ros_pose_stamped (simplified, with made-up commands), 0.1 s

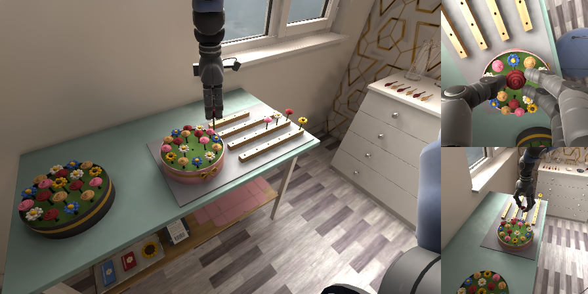R 695 -176 226, 1 -1 -100, -98 18 -1, 26, tips 0 -25 176, 15 25 178, -15 23 178. Base. Camera 135 -29 595, 70 -22 -68, -30 -96 0
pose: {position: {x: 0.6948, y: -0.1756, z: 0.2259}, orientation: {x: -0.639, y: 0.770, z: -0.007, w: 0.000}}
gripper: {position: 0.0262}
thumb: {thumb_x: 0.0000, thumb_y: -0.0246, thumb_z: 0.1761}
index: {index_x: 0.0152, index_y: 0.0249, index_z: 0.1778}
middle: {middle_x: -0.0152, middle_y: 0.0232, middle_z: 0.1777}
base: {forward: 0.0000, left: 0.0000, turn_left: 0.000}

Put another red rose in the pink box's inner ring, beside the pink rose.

pose: {position: {x: 0.6703, y: -0.1303, z: 0.2216}, orientation: {x: -0.639, y: 0.769, z: 0.000, w: 0.001}}
gripper: {position: 0.0108}
thumb: {thumb_x: 0.0000, thumb_y: -0.0130, thumb_z: 0.1721}
index: {index_x: 0.0152, index_y: 0.0144, index_z: 0.1747}
middle: {middle_x: -0.0152, middle_y: 0.0142, middle_z: 0.1748}
